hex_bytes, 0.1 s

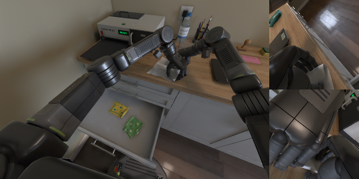R 256 397 495, 1 100 6, -87 -2 50, 34, tips 15 22 125, 21 71 125, 4 72 125, -13 72 122, -28 74 110. L 208 395 409, 2 100 4, -87 0 50, 35, tips 15 -22 125, 21 -72 125, 4 -72 125, -12 -72 122, -27 -74 109. Base. Head 14 46. Camera 1323, -2 78 63, 100 2 0

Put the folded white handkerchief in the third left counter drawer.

7FD8017F3800800800A108008008007F37FF801800800800800800800800800800800800800800800800A2D800800800800800800800800800800800800800800800800800800800800
